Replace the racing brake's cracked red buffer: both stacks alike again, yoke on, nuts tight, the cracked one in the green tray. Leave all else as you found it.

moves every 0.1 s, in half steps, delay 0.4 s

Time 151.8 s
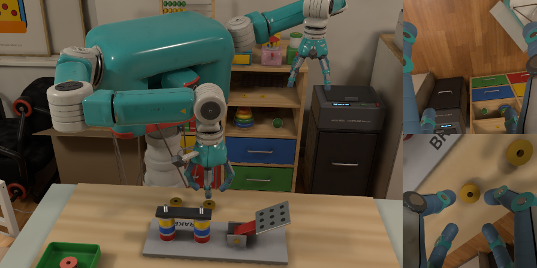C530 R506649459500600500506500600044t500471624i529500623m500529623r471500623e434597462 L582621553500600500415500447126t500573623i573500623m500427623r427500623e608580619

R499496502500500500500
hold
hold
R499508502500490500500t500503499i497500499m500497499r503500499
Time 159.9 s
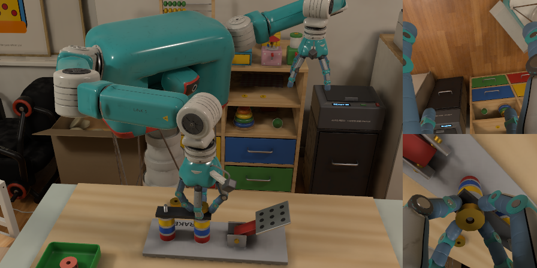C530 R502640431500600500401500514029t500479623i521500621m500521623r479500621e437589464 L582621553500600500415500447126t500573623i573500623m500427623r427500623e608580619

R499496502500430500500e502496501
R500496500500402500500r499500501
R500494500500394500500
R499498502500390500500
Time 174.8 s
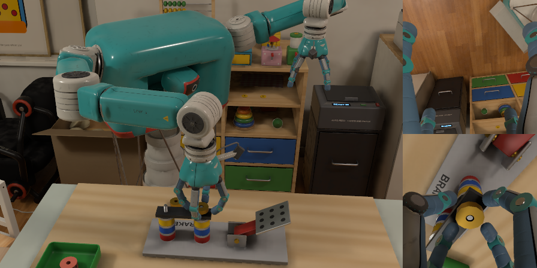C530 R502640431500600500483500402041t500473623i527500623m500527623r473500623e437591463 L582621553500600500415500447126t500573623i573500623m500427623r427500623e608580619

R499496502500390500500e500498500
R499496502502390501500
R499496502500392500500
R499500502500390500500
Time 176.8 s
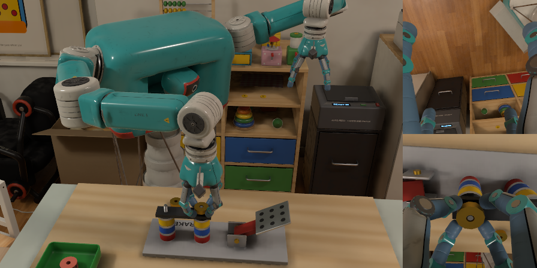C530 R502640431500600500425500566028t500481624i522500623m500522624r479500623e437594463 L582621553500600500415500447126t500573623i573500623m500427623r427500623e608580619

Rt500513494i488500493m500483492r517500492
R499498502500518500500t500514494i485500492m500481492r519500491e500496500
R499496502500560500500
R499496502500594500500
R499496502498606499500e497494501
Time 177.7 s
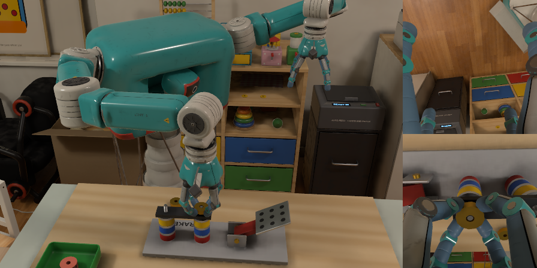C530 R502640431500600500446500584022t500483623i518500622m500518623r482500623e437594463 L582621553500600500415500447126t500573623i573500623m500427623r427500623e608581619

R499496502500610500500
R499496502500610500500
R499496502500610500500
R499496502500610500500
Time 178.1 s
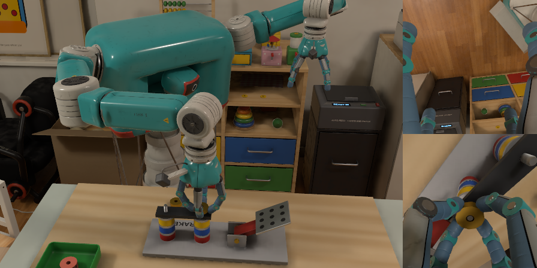C530 R502640431500600500526500597022t500482623i518500623m500518623r482500623e437594463 L582621553500600500415500447126t500573623i573500623m500427623r427500623e608580619

R499496502499610502500e502496501
R499496502499610502500
R499496502500610500500e499492502
R499496502500610500500
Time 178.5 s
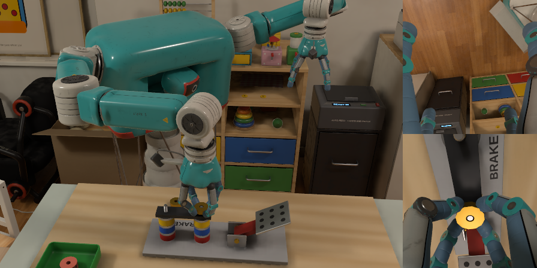C530 R502640431500600500589500546022t500482623i518500623m500518623r482500623e437593463 L582621553500600500415500447126t500573623i573500623m500427623r427500623e608580619

R499498502498610499500
R499496502498610499500
R499496502500610500500e500494500
R500496500500608500500
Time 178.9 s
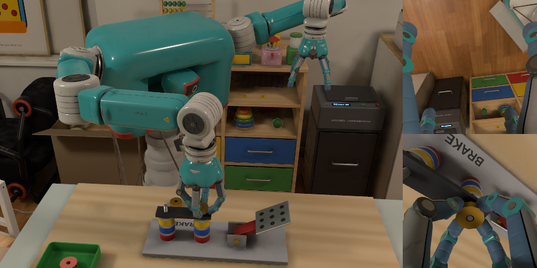C530 R502640431500600500594500465022t500482623i518500623m500518623r482500623e437592463 L582621553500600500415500447126t500573623i573500623m500427623r427500623e608580619

R500496500500608500500
R499496502500610500500t500514494i484500492r518500491
R499498502500610500500t500515492i482500490m499480489r521500488e500494500
R499498502500610500500t500513494i485499492m499483492r517499491
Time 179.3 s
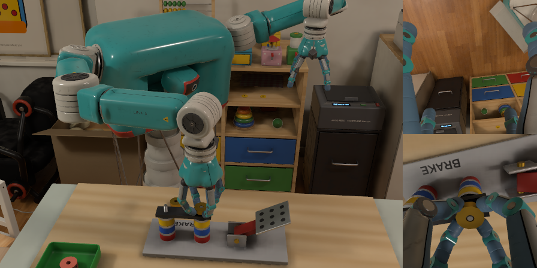C530 R502640431500600500537500407022t500482623i518500623m500518623r482500623e437591463 L582621553500600500415500448126t500573623i573500623m500427623r427500623e608580619

R499496502498610499500m499483492
R499496502498610499500e499494502
R499496502500610500500t500508497i491500496m500489496r511500496
R499498502500610500500t500501499i498500499m500498499r502500499
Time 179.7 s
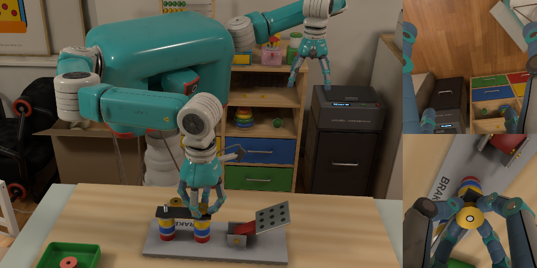C530 R502640431500600500456500410022t500483624i518500622m500518623r482500623e437591463 L582621553500600500415500447126t500573623i573500623m500427623r427500623e608580619

R499498502500592500500t500499500i501500500m500501500r499500500
R499498502500550500500t500498500i502500500m500502500r498500500e502492501 Le498500499
Rt500497500i503500500m500503500r497500500
Rt500493500i506500500m500506500r494500500
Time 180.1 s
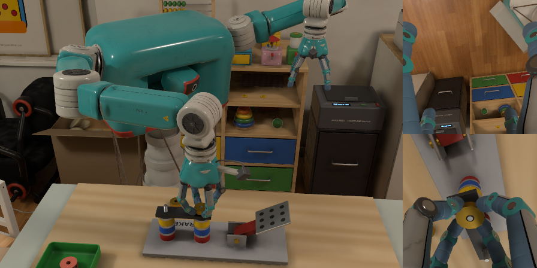C530 R502640431500600500404500472023t500482624i518500622m500518624r482500623e437589464 L582621553500600500415500447126t500573623i573500623m500427623r427500623e608579619

Rt500492499i508500500m500507499r493500499
Rt500495499i505500500
Rr497500500
R499496502500496500500m500501500
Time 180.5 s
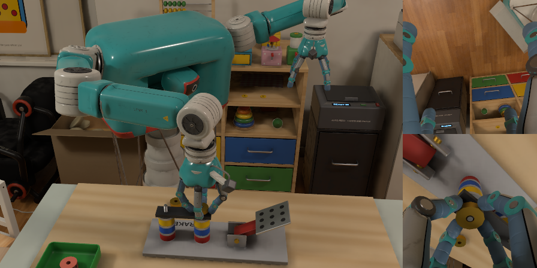C530 R502640431500600500401500515028t500480624i521500623m500521624r480500624e437588464 L582621553500600500415500447126t500573623i573500623m500427623r427500623e608580619

R499496502500458500500
R499496502500414500500
R499498502500396500500
R499498502500392500500
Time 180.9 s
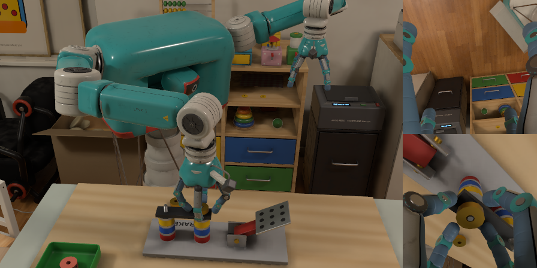C530 R502640431500600500401500514041t500473623i527500623m500527623r473500623e437588464 L582621553500600500415500447126t500573623i573500623m500427623r427500623e608580619

R499496502500390500500e501504498
R499496502500390500500
R500496500500390500500
R499498502500390500500e501498498
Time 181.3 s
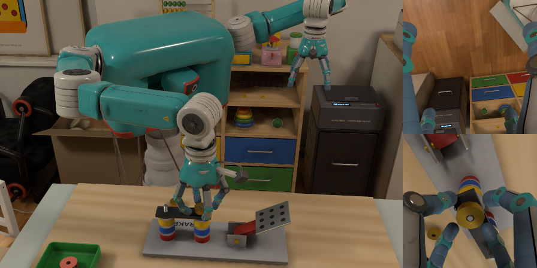C530 R502640431500600500407500463041t500473623i527500623m500527623r473500623e437590464 L582621553500600500415500447126t500573623i573500623m500427623r427500623e608580619

R499498502500390500500
R499494502501392498500
R499496502500392500500
R497498501500390500500
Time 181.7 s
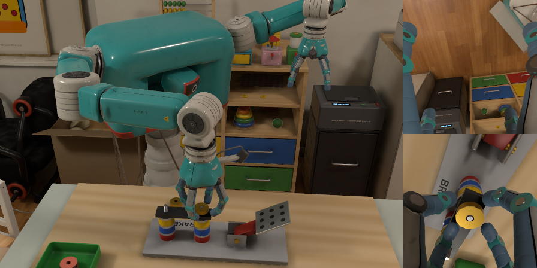C530 R502640431500600500466500406041t500473623i527500623m500527623r473500623e437591463 L582621553500600500415500447126t500573623i573500623m500427623r427500623e608580619

R499498502500390500500e500498500
R499498502500392500500
R499496502500390500500
R499498502500390500500
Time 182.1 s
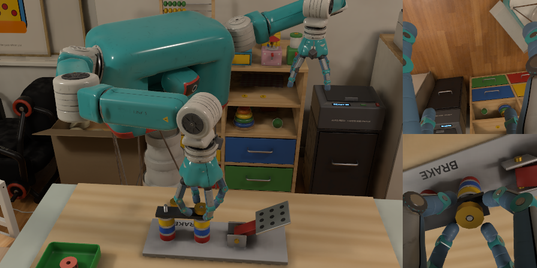C530 R502640431500600500546500411041t500473623i527500623m500527623r473500623e437592463 L582621553500600500415500447126t500573623i573500623m500427623r427500623e608580619

R500496500500390500500
R499496502500390500500
R499496502500390500500e500500500
R499496502500390500500
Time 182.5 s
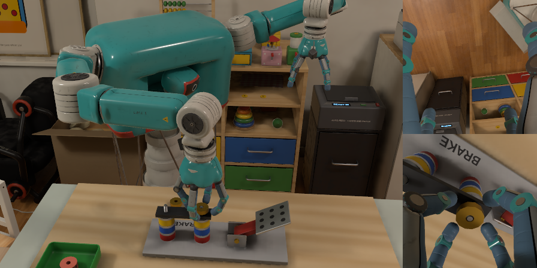C530 R502640431500600500597500475041t500473623i527500623m500527623r473500623e437592463 L582621553500600500415500447126t500573623i573500623m500427623r427500623e608579619

R499496502500390500500
R499496502500390500500t500503500i497500500m500497500r504500500
R499498502500390500500t500504500i496500500m500495500r505500500e500500500
R500498500500392500500t500504500i496500500r506500500
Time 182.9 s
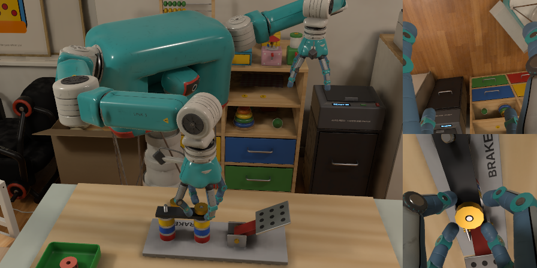C530 R502640431500600500584500555041t500473623i527500623m500527623r473500623e437593463 L582621553500600500415500447126t500573623i573500623m500427623r427500623e608580619

R500496500500392500500t500504500i496500500m500495500r506500500
R499496502500396500500t500504500i496500500m500495500r506500500
R499496502500432500500t500504500i496500500m500495500r506500500e496494502
R499496502500474500500t500504500i496500500m500495500r501500499 Le501502498
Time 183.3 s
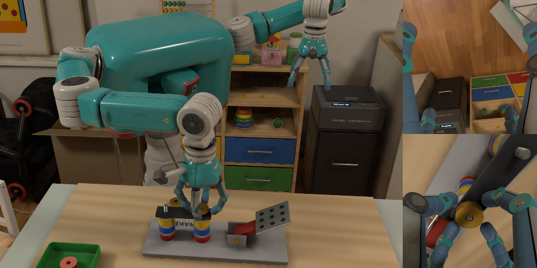C530 R502640431500600500516500599037t500475623i525500623m500525623r475500623e437594463 L582621553500600500415500447126t500573623i573500623m500427623r427500623e608580619

Rt500504500i495500500m500499500r500500499
Rt500503499i495500498m500494498r507500497
R499498502500506500500t500508496i488500494m500486493r517500493
R499498502498542499500t500510495i484500492m500482491r520500491
